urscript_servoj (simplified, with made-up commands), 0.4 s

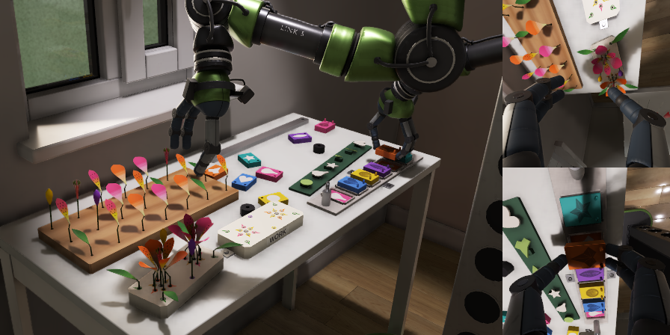R joints -7 -36 102 -12 -27 -163, 258 -208 59, 0 0 -100, -100 3 0, 52, tips 0 -35 145, 12 34 146, -12 34 146. L joints 30 -14 117 -32 -112 -55, 316 422 221, 24 14 -96, -92 35 -18, 64, tips 0 41 146, 12 -40 147, -12 -40 147. Torso joints 789. Base. Camera -318 1021 608, 58 -69 -43, -76 -65 4
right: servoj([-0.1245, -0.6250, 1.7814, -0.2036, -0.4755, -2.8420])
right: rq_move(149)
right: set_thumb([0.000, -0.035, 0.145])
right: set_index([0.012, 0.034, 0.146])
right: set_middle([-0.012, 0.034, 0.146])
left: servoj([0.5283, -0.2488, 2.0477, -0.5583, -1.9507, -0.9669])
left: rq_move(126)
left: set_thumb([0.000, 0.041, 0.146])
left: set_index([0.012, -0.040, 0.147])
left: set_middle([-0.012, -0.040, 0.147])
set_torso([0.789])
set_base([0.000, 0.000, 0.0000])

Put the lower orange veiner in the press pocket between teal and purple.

right: servoj([-0.1169, -0.6256, 1.7743, -0.1813, -0.4644, -2.8875])
right: rq_move(180)
right: set_thumb([0.000, -0.028, 0.144])
right: set_index([0.012, 0.028, 0.145])
right: set_middle([-0.012, 0.029, 0.145])
left: rq_move(125)
left: set_index([0.012, -0.039, 0.147])
set_base([0.000, 0.000, 0.0001])
